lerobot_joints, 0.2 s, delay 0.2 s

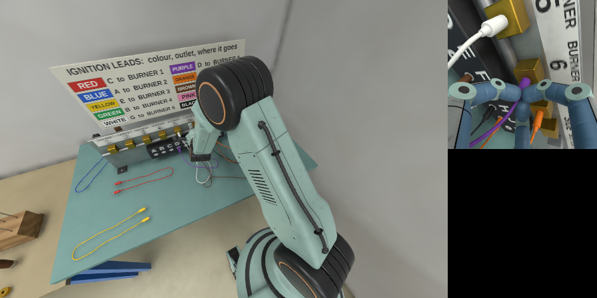R joints -18 36 118 30 -48 34, 619 111 990, 91 -9 -41, 21 -75 62, 4, tips 0 -11 132, 7 4 132, -10 6 132. Torso joints 301. Base. Camera 38 181 1547, 58 -24 -78, -38 -92 0
{"j1.pos": -17.8, "j2.pos": 35.7, "j3.pos": 118.4, "j4.pos": 30.0, "j5.pos": -48.2, "j6.pos": 34.2, "grip.pos": 3, "thumb_x.pos": 0.0, "thumb_y.pos": -10.6, "thumb_z.pos": 132.0, "index_x.pos": 6.8, "index_y.pos": 3.8, "index_z.pos": 132.0, "middle_x.pos": -10.3, "middle_y.pos": 6.2, "middle_z.pos": 132.5, "t1.pos": 300.9, "forward.pos": 0.0, "left.pos": 0.0, "turn_left.pos": 0.0}

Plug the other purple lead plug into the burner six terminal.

{"j1.pos": -17.2, "j2.pos": 36.7, "j3.pos": 116.0, "j4.pos": 29.9, "j5.pos": -46.9, "j6.pos": 33.6, "grip.pos": 0, "thumb_x.pos": 0.0, "thumb_y.pos": -2.8, "thumb_z.pos": 128.8, "index_x.pos": -0.4, "index_y.pos": -0.3, "index_z.pos": 126.6, "middle_x.pos": -0.5, "middle_y.pos": 0.0, "middle_z.pos": 126.2, "t1.pos": 301.1, "forward.pos": 0.0, "left.pos": 0.0, "turn_left.pos": 0.0}
